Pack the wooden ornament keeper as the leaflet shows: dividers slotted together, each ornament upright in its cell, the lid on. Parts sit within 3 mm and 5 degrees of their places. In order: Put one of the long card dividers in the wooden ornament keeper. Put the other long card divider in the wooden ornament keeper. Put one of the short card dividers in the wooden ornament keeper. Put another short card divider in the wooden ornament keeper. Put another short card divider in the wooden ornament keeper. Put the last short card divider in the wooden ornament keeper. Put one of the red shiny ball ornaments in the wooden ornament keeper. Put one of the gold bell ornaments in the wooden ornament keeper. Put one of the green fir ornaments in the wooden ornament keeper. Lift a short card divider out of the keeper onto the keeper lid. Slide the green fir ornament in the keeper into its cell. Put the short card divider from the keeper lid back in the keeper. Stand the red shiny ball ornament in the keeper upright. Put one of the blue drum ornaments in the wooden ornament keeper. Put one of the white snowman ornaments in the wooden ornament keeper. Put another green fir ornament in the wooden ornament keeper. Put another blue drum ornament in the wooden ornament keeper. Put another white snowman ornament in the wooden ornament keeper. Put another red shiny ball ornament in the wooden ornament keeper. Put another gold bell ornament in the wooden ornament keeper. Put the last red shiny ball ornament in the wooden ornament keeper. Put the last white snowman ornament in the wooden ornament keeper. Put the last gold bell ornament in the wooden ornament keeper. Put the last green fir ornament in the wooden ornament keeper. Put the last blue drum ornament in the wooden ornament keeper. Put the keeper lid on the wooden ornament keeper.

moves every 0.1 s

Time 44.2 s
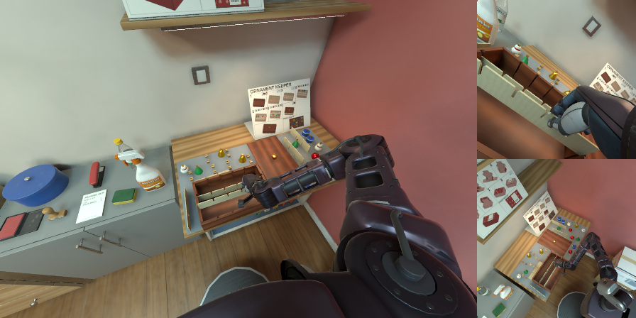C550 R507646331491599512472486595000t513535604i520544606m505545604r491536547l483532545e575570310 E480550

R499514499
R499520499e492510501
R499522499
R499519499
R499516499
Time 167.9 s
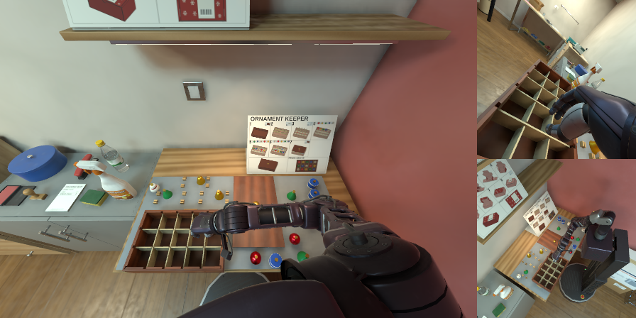C550 R470641286491600501402490517015t512526604i520553605m505553605r492534555l482533550e563609289 E480550

hold
hold
hold
hold
Rt500498501i499502501m500499499
Rt500491502i499510503m499494495
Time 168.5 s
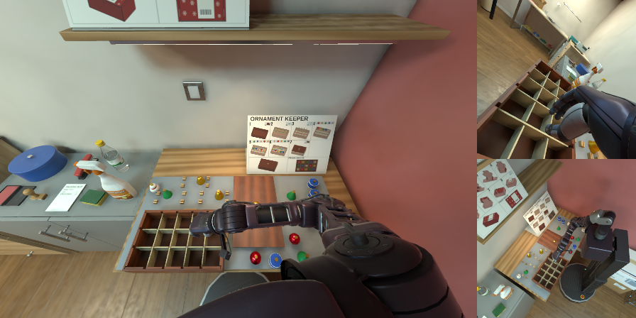C550 R469641286492600502402492516017t512525605i520555606m505553605r492534555l482533550e562609290 E480550

Rt500479502i497523502m499484480
Rt500470499i496529498m500486469
Rt500473497i494524496m501493468
Rm501498481
hold
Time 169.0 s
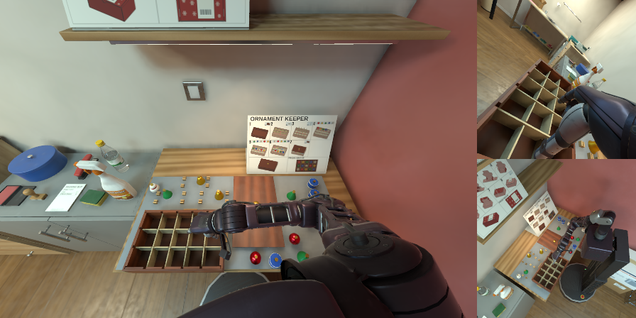C550 R469641286492600502402492516059t512491604i513589604m505537566r492534555l482533550e562609290 E480550

Rm500499495
hold
R499498499
R499495499
R499494500
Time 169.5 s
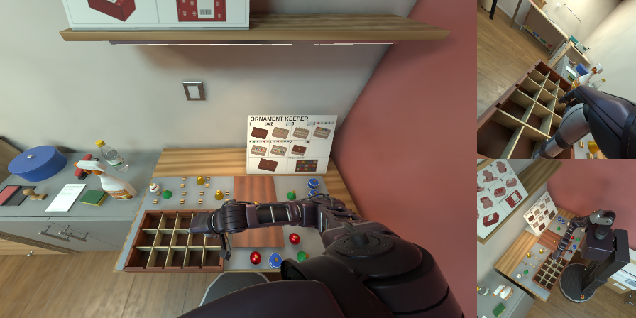C550 R469640286492600502402492516061t512490603i513589604m505536562r492534555l482533550e561608290 E480550

hold
hold
hold
B498503496
B493510483
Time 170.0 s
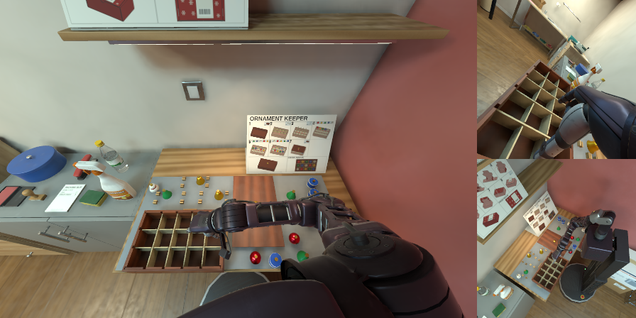C550 R469639285492600501402492516061t512490603i513589604m505536562r492534555l482533550e561608291 E480550

B486521466
B480531451
B476539441
B474543434
B474543434
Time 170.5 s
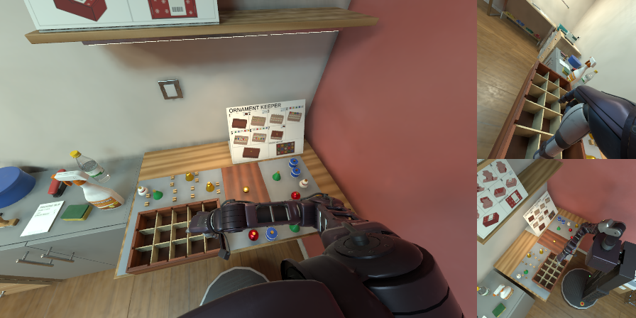C550 R469639286492600502402492516061t512490603i513589604m505536562r492534555l482533550e560609291 E480550

B476538440
B480531451
B486522465
B493511482
hold
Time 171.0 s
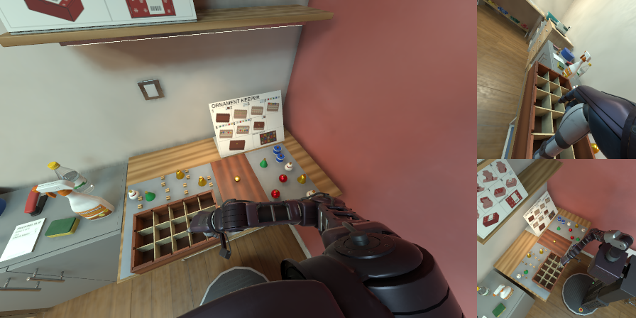C550 R470639286492600502402492516061t512490603i513589604m505536562r492534555l482533550e562608292 E480550

hold
hold
R499500498
hold
hold
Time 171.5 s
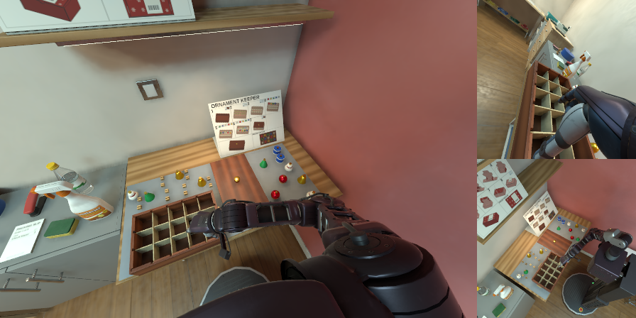C550 R469639286492600502402492516061t512490603i513589604m505536562r492534555l482533550e561608291 E480550

hold
hold
R506500505500501500500t500512501i499493501
R514500512500502500500t500516501i499489501
R527500522500503500500t501514501i500486501
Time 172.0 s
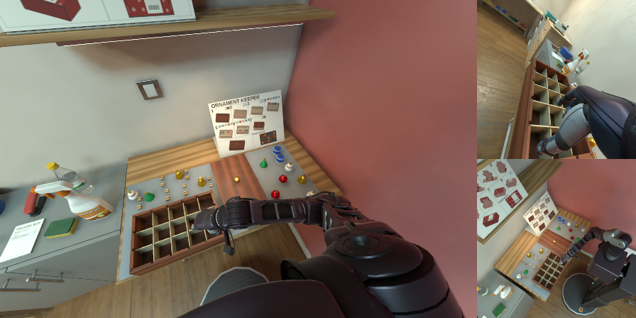C550 R473639289492600502402491518043t512502605i512579605m505536562r492534555l482533550e565607291 E480550

R538500531500504500500t500512500i500487500
R546500537500506500500t500513500i500487500
R549500540500506499500t500512500i500488500
R550500541500506499500t500510500i500488500
R550500542500506500500t500508500i500489500
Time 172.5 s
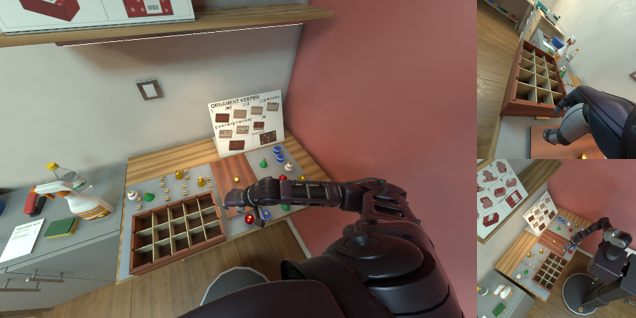C550 R494639306492600502404492526019t512518605i513562605m505536562r492534555l482533550e585589291 E480550

R551500542500507500500t500503500i500495500
R550500542500506499500t500504500i500496500
R551500542500506499500t500508498i501492498
R550500541500506500500t500502500i500498500
R551500542500507500500i500501500
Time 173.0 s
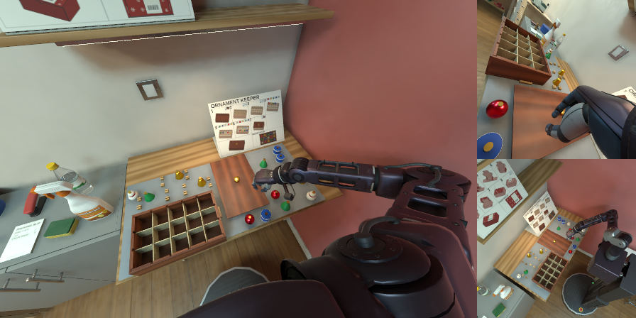C550 R523639330493600503408492537006t513525604i513552605m505536562r492534555l482533550e598571288 E480550

R550500542500507499500
R551500541500506499500
R549499540500506500500
R544501536500506500500
R536504530500506499500
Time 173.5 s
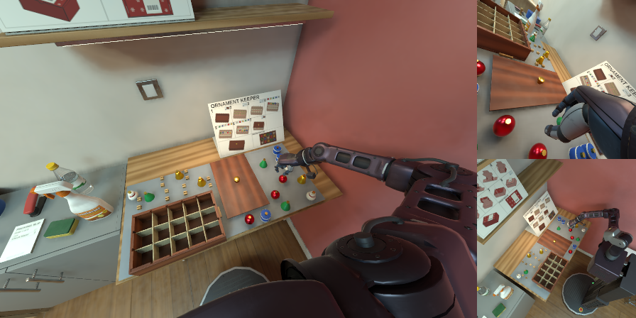C550 R548640350493600503412493548009t512524605i513554605m505536562r492534555l482533550e599567287 E480550

R526511522
R518518515
R509522508
R503520503
R500512500
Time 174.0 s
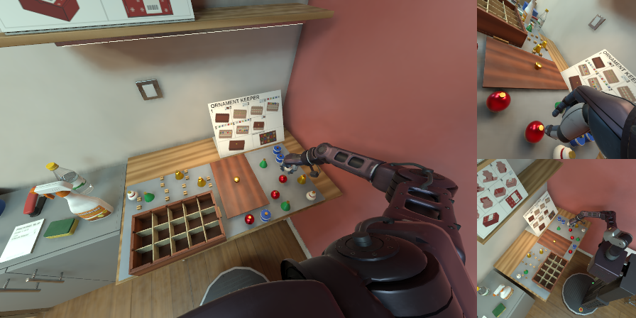C550 R555648355494600503413493549009t512524605i513554605m505536562r492534555l482533550e595575289 E480550

hold
hold
hold
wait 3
R499507500
R500514500
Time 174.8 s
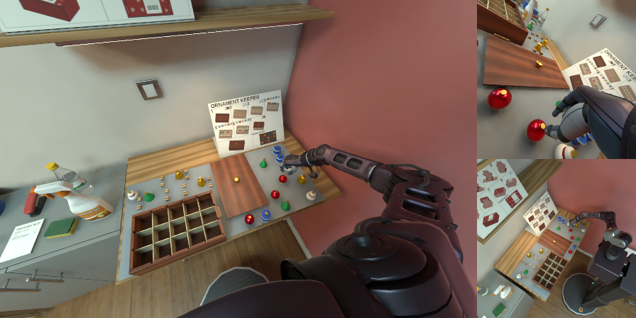C550 R555651356494600503413493549009t512524605i513554605m505536562r492534555l482533550e595576289 E480550

R500517500
R500515500
R499514499
R499511499e495506502
R499506499e497502502
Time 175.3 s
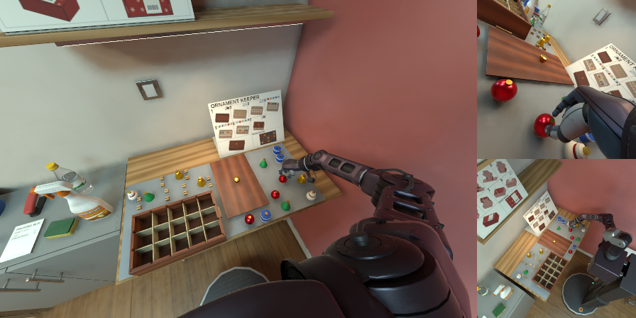C550 R555658356494600503413493549009t512524605i513554605m505536562r492534555l482533550e591581290 E480550

hold
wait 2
Rt500506500i500496501
hold
Rt500506500i500494500
Rt500506499i501492499
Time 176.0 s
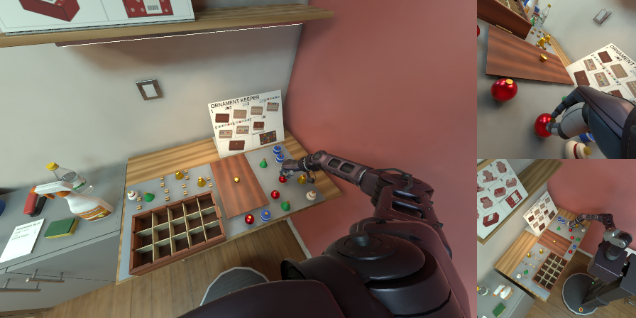C550 R555658356494600503413493549002t513529605i513551606m505536562r492534555l482533550e591581290 E480550

Rt500506499i501492499
Rt500503499i500496499
Rt501506498i501493498m500500499r500500499l500500499
Rm500500498r500500498l500500498
Rt501508498i501493498m500500497r500500497
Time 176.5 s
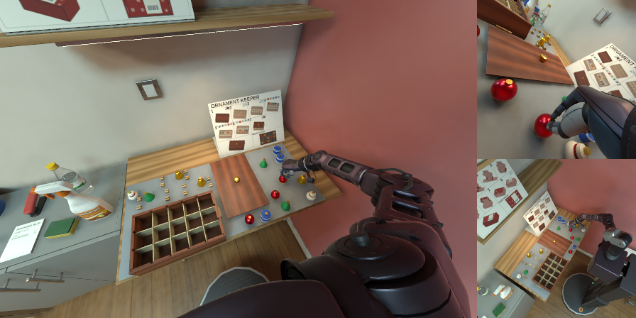C550 R555658356494600503413493549000t513530605i513548606m505536561r492534554l482533549e591581290 E480550

Rl501500498
hold
Rm500500498r500501499l500501498
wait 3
R499499500
R499498500
R499496500
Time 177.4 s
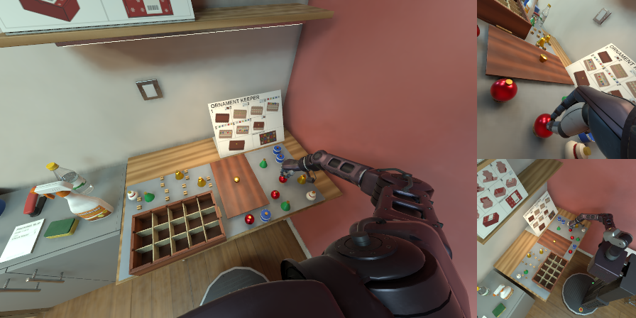C550 R555658356494600503413493549000t513530605i513549606m505536558r492534551l482534546e591581290 E480550

R499488499
R499479499
R497466498
R492458496500500501500
R480458492
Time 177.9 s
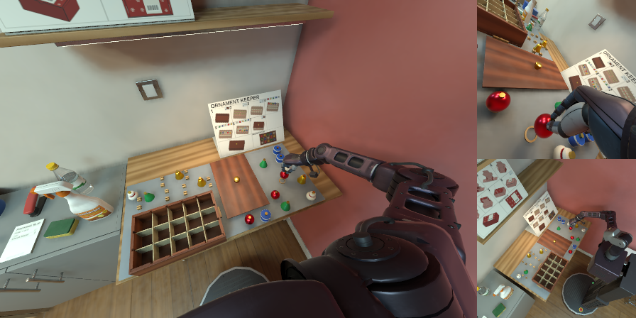C550 R554648355494600504413493549000t513530605i513549606m505536558r492534551l482534546e596573289 E480550

R467466488
R453479483500500500500
R443490479
R438497477
R437499476
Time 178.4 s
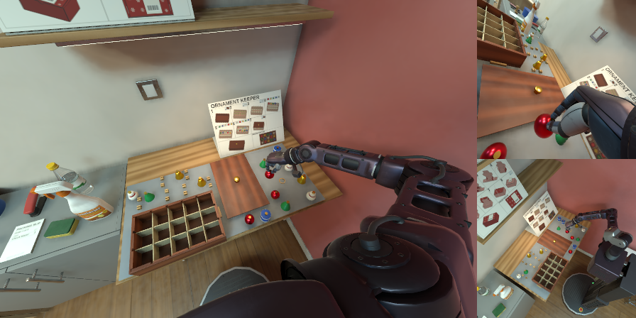C550 R531636347494600504413493549000t513530605i513549606m505536558r492534551l482534546e596570291 E480550

R437499476
R437499476
R437499476e472527516
R438500476e467529516
R438499477e462531515
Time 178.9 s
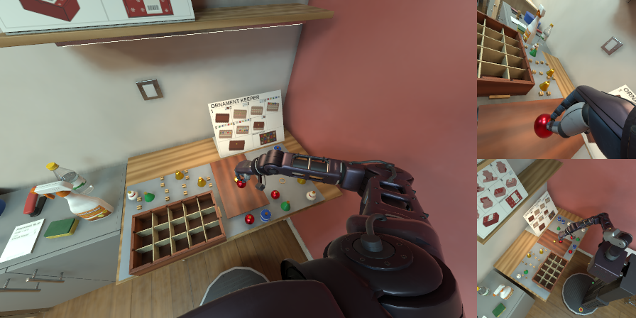C550 R503636336494600504413493549000t513530605i513549606m505536558r492534551l482534546e584582298 E480550

R437500476e456532513
R437499476e451530512
R437499475
R438500476
R438500476
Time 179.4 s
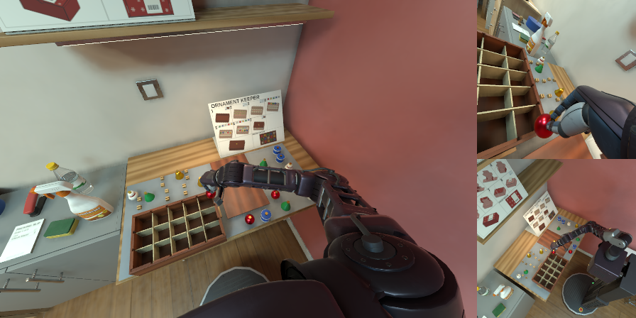C550 R469636323494600503413493550000t513530605i513549606m505536558r492534551l482534546e558597304 E480550

R437499476
R438499475
R438499475e439508495
R438500476501500501500e439504492
R437499476e438501488
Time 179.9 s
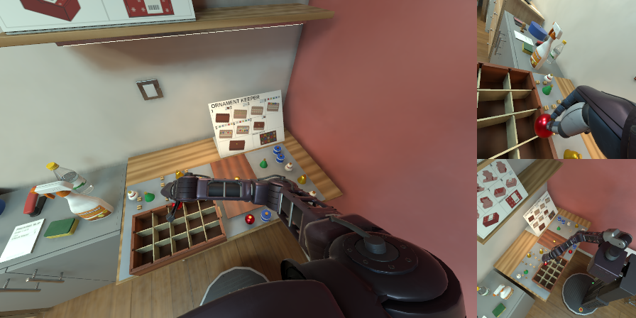C550 R437636312494600503413493550000t513530605i513549606m505536558r492534551l482534546e527604302 E480550

R439500476e440498484
R445499478e447490488
R454500481e455481496
R466505486e467480500
R477511491e476485499
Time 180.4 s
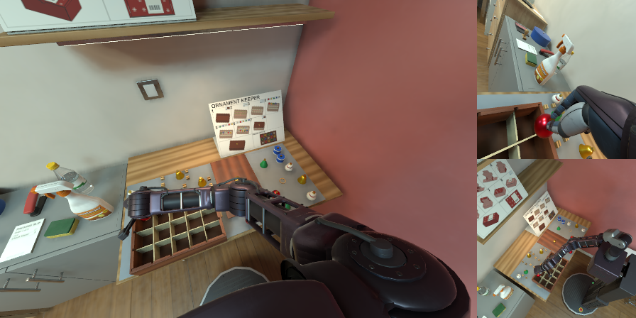C550 R412637302494600504413493550000t513530605i513549606m505536558r492534551l482534546e503598298 E480550

R487515495e487491500
R495516498e493494501
R499510499e497496502
Re499499501
hold
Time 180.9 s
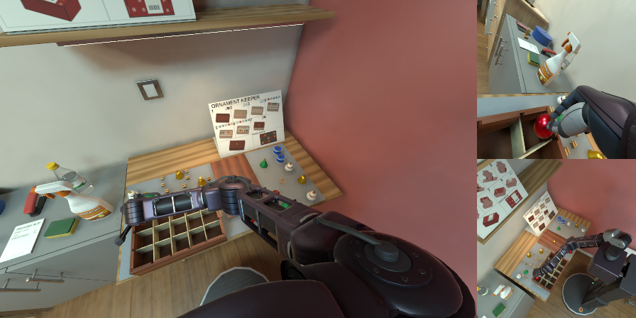C550 R408643300493600504413492550000t513530605i513549606m505536558r492534551l482534546e499595298 E480550

hold
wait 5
R501500499
hold
hold
Rt501506498i502492497r500500499
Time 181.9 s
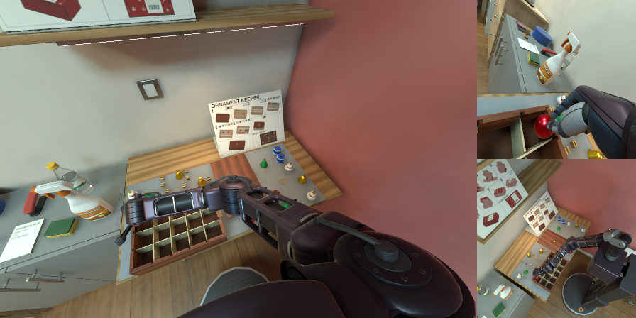C550 R409642301493600504413492550000t513530605i513549606m505536558r492534551l482534546e499595298 E480550

hold
hold
R499506499499500499500
R499514498
R499522498499500499500
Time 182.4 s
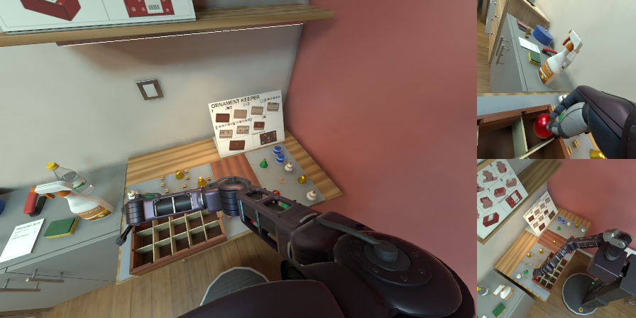C550 R408645300494600503413493550000t513530605i514548606m505536558r492534551l482534546e498596297 E480550

R499525498
R500522499
R500516499
R500510499
R500507499
